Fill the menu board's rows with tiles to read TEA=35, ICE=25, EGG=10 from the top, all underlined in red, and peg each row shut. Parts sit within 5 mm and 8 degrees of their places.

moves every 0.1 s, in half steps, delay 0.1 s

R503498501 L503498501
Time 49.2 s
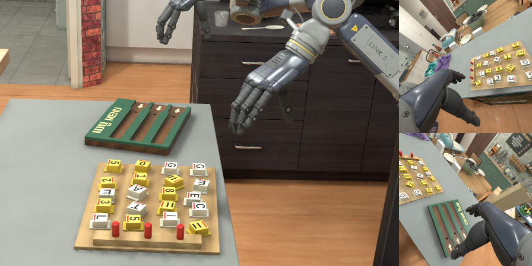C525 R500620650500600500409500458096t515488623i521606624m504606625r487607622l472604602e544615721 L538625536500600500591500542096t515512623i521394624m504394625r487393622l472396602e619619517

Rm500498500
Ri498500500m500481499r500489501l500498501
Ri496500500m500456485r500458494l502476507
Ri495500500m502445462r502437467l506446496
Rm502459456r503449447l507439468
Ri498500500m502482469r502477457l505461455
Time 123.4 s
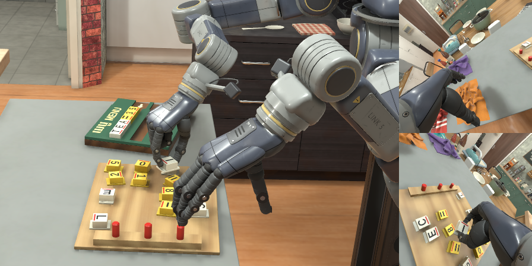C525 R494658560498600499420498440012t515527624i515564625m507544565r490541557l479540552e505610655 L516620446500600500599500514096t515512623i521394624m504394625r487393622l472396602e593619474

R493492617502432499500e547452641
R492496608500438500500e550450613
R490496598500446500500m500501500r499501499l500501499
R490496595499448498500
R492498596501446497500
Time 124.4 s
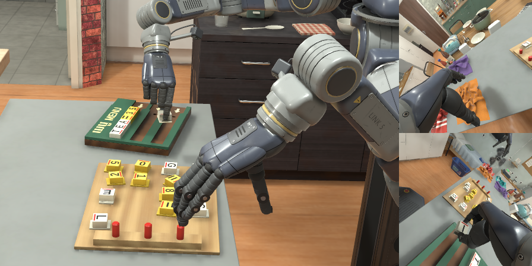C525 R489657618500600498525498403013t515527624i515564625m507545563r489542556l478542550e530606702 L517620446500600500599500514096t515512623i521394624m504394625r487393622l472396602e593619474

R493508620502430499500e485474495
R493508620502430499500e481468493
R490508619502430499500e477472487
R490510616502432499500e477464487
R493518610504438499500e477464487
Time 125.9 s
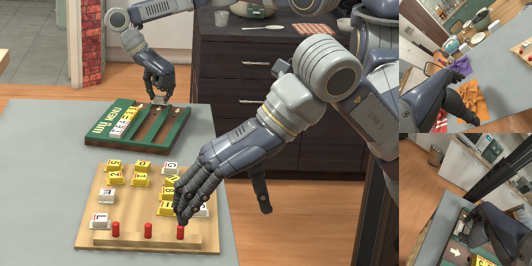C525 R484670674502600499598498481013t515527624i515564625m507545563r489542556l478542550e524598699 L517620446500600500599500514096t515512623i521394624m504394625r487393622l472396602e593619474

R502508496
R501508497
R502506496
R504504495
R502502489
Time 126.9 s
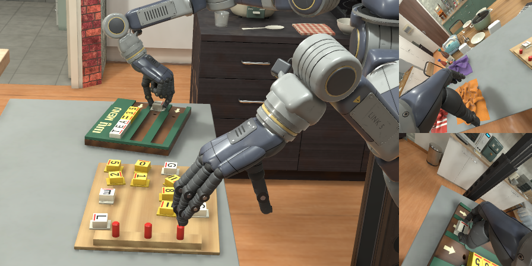C525 R483672668502600500598498480013t515527624i515564625m507545563r489542556l478542550e522600696 L516620446500600500599500514096t515512623i521394624m504394625r487393622l472396602e593619474

R498500489t500504499i500497499
R499500496t500499500i500501500e493496493
R501498497t500497500i500502500
R502498499t500497500i500503500
Rt500497500i500503500
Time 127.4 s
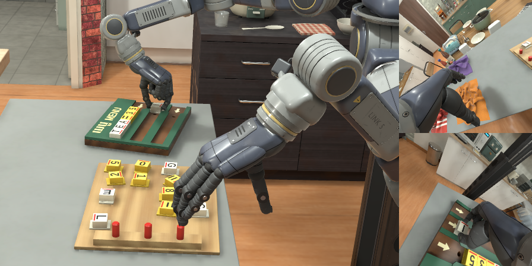C525 R483672665502600500598498480015t515525624i515567625m507545563r489542556l478542550e521600694 L516620446500600500599500514096t515512623i521394624m504394625r487393622l472396602e593619474

Rt500497500
R501496502
R503486501
R503474498t500501500i500501500m500499503r500499502l500499501
R506462484498500501500t500501500i500502500m500498507r501497503l501498505
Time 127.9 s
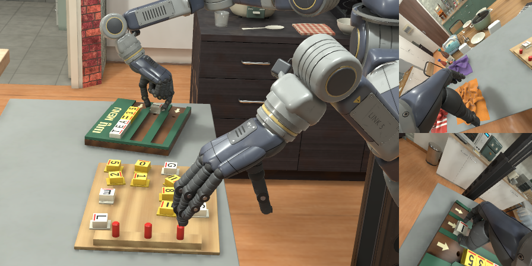C525 R483671664502600500598498480020t515522624i515570625m507545563r489542556l478542550e521599695 L516620446500600500599500514096t515512623i521394624m504394625r487393622l472396602e593619474

R510456465497498502500m500498507r500498506l500499504
R516466437496496501500t500499500m499500506r500499504l501499506e489486490
R521480415494496502500m499500505r500500503l501499504e485492484
R526488397494494502500m500500502r500500502e482506476
R527490389491494501500m500500502r500500502l501499502e476512468
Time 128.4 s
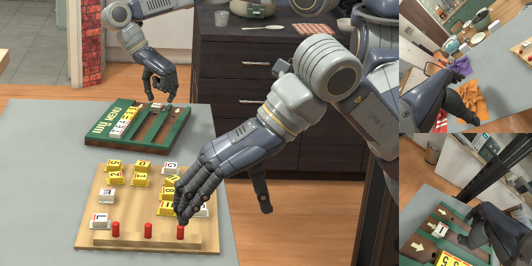C525 R486662651501600497598499482020t515522624i515572625m506543572r490540562l478540557e519596694 L517620446500600500599500514096t515512623i521394624m504394625r487393622l472396602e593619474

R526492387491494501500r500500502e470510458
R527492389491494501500r500500502e469512453
R526492387491494501500r500500502l500500501e470514448
R526496387489494502500e469512442
R527498389489494502500e470512436
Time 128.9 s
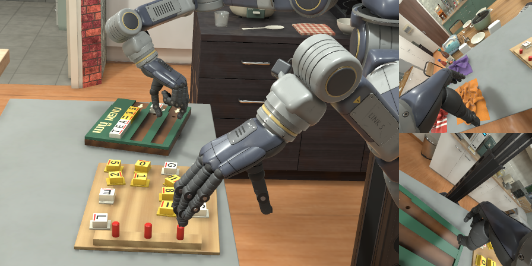C525 R493660619500600490599499488020t515522624i515572626m506543574r490540565l479539559e512599682 L517620446500600500599500514096t515512623i521394624m504394625r487393622l472396602e593619474

R527498389490494499500e473514429
R527500389490494499500e474512421
R527502389491492501500e479512418
R527504389489494502500e482514411
R526506390489494502500e489510414
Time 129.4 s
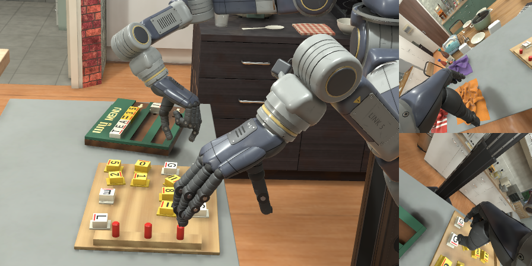C525 R501660586501598482600498495020t515522624i515572626m506543574r490540566l479539560e505602661 L517620446500600500599500514096t515512623i521394624m504394625r487393622l472396602e593619474

R526506390491494501500e495506408
R527508389491494501500e501508399
R527514391490494499500e510510402
R524520398490494499500e517510402
R520526417491496501500
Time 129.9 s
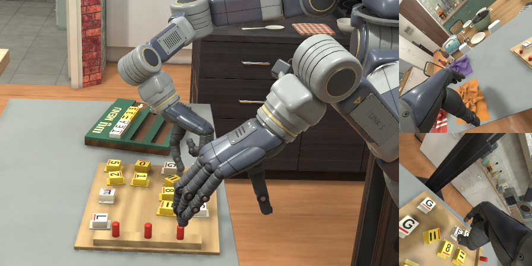C525 R508663554502597474600498501020t515522624i515572626m506543574r490540566l479539560e504604635 L517620446500600500599500514096t515512623i521394624m504394625r487393622l472396602e593619474

R516528441494496502500
R508522468
R505516489
hold
R501500502498500501500
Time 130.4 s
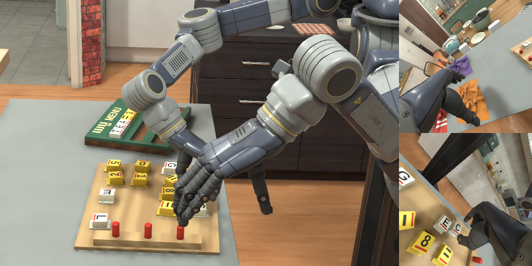C525 R511669539503596471600498504020t515522624i515572626m506543574r490540566l479539560e509608620 L517620446500600500599500514096t515512623i521394624m504394625r487393622l472396602e593619474

hold
hold
R499508503
R496518505498500501500
R499520506
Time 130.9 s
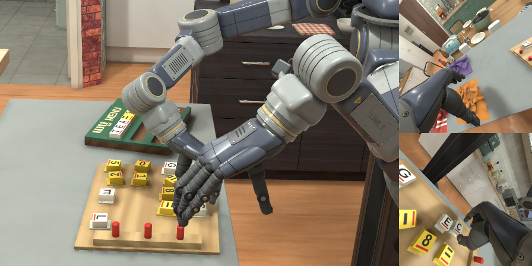C525 R511671539503595470600499504020t515522624i515572626m506543574r490540566l479539560e509608620 L517620446500600500599500514096t515512623i521394624m504394625r487393622l472396602e593619474

R501518504t500503500i500495500
R502512503t500504500i500494500
R503504501499500498500i500494500
R503500501t500503501i500495500
Rt500503501
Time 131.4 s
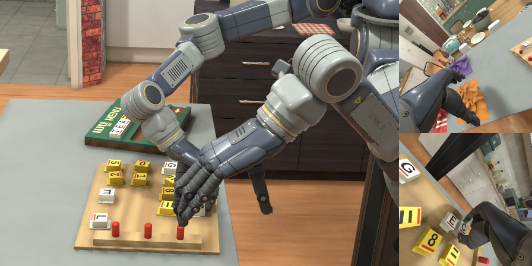C525 R511675539503595469600498504014t515525624i515567626m506543574r490540566l479539560e510610619 L517620446500600500599500514096t515512623i521394624m504394625r487393622l472396602e593619474

Rt500501500i500497499
Rt500507498i501492498m500500499r500501499l500500498
Rt501512496i502487496m500500497r500500497l501500497
Rt501513496
R502500503i502487496m500500497r500500497l501501497
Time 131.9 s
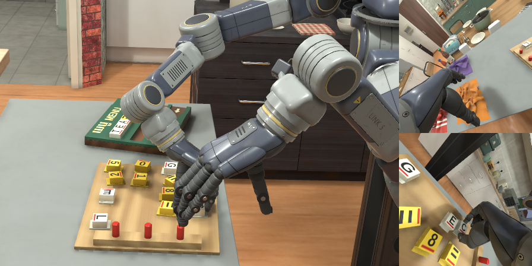C525 R511675539503595469600498504012t515526624i515564625m506543572r490540564l479539558e510611619 L517620446500600500599500514096t515512623i521394624m504394625r487393622l472396602e593619474

Rt501513497m500500497r500500497
Rm500500497l501500498
Rm500500497r500500497l500500498
hold
Rm500500497r500501497l500500498
R502488503
R502466503m500500497l500501498e492480503
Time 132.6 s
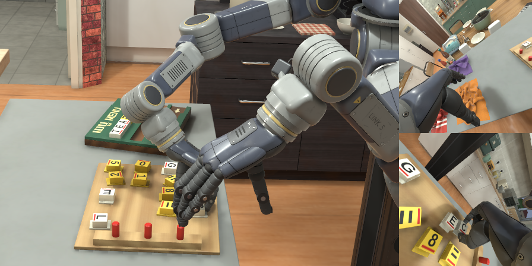C525 R511675540503595469600498504012t515526624i515564625m506543566r490540559l479540553e510611619 L517620446500600500599500514096t515512623i521394624m504394625r487393622l472396602e593619474

R501446509500504500500e485470517
R499436517500510500500m500501498r499501499
R496444534500522500500
R493466555501538502500m500501499r500501499l500501499
R489482574500552500500e486504624
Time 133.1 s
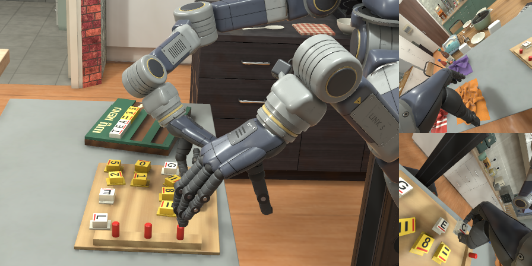C525 R510662543500595469600498495012t515526624i515564625m507544563r490541557l478541552e505605629 L517620446500600500599500514096t515512623i521394624m504394625r487393622l472396602e593619474

R489488586500560500500e498502640
R491490592500564500500r500502499e513498644
R489490593499566498500e526494634
R488490591499566498500e536486625
R488494591500566500500e545478616
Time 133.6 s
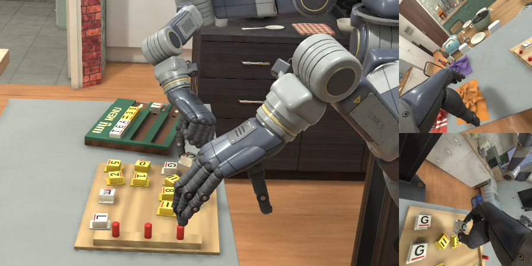C525 R505658566483595474581499442013t515526624i515564625m507545562r490543556l478542551e506605667 L516620446500600500599500514096t515512623i521394624m504394625r487393622l472396602e593619474

R487494590502566499500e551472607
R487494590502566499500e554462594
R486496591500566500500
R486498591500566500500
R487498590500568500500
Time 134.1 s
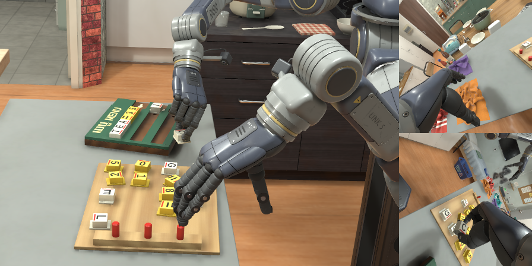C525 R500657592471595489530499405013t515526624i515564625m507545562r490543555l478542551e521596696 L517620446500600500599500514096t515512623i521394624m504394625r487393622l472396602e593619474

R486498588500568500500
R484500589500566500500
R483500590502566499500
R481500591502568499500
R480502590500568500500
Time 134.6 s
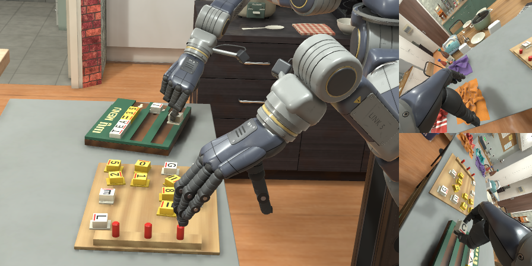C525 R496657617471595509467499406013t515526624i515564625m507545562r490543555l478542551e541597711 L517620446500600500599500514096t515512623i521394624m504394625r487393622l472396602e593619474

R482504589500566500500
R481504591503566501500
R481506591503568501500e532532501
R481508591500568500500e525528498
R481508591500566500500e520530494
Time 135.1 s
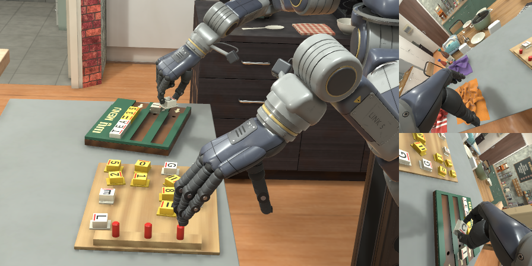C525 R490658643482595525417498444013t515526624i515564625m507545562r490543555l478542551e557609715 L517620446500600500599500514096t515512623i521394624m504394625r487393622l472396602e593619474

R481508591502566499500e507526493
R482512589502564499500e499522491
R483522580502558499500e498526489
R487530564503546501500e497526488
R492536543503532501500e498522489
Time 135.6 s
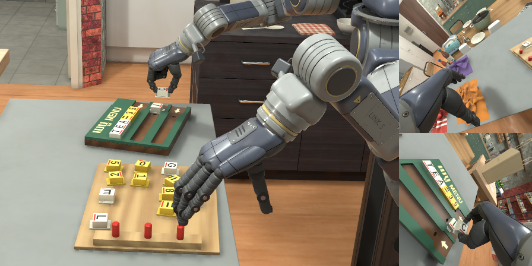C525 R485662667500595530400499503013t515526624i515564625m507545562r490543555l478542551e561616714 L516620446500600500599500514096t515512623i521394624m504394625r487393622l472396602e593619474

R497534524500518500500e499518491
R499526510500506500500e499510496
R501516502
hold
hold
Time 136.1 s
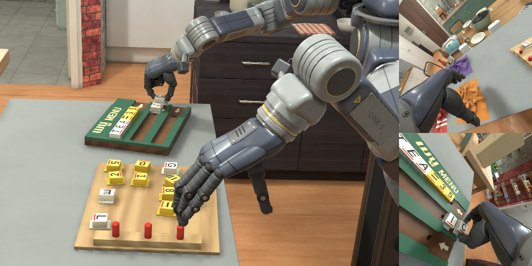C525 R484669673505595530402499519013t515526624i515564625m507545562r490543555l478542551e561620712 L517620446500600500599500514096t515512623i521394624m504394625r487393622l472396602e593619474

hold
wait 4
R499504503
R499510503
R501510502500502500500
R501508502
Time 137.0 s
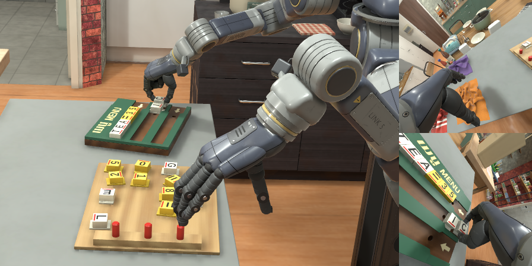C525 R484671673505595531402499519013t515526624i515564625m507545562r490543555l478542551e561620712 L517620446500600500599500514096t515512623i521394624m504394625r487393622l472396602e593619474

R503506498
R503504493
R501502487
R501502483
R497500478
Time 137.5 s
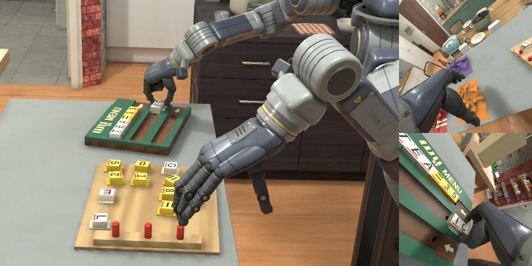C525 R484672672505595531402499519012t515527624i515564625m507545562r490543555l478542551e560622711 L517620446500600500599500514096t515512623i521394624m504394625r487393622l472396602e593619474

R495500474
R495500477t503513497
R496500483t502510498i502491498
R500500488t500503499i500497499
R500500493t499499500i500501500
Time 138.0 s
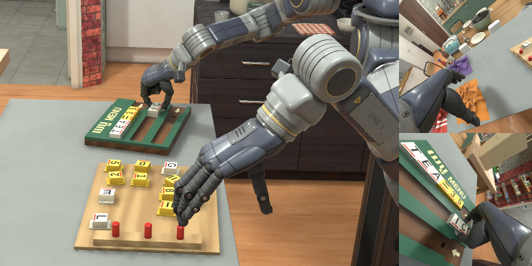C525 R482672666505595531402499519013t516526624i515565625m507545562r490543555l478542551e555624708 L517620446500600500599500514096t515512623i521394624m504394625r487393622l472396602e593619474

Rt499498500i500502500
Rt500497500i500503500
Rt500496500i500504500
Rt500497500i500504500m500500501r500499501l500500501
R501498502t500499500i500503500m500499506r500498504l500499503
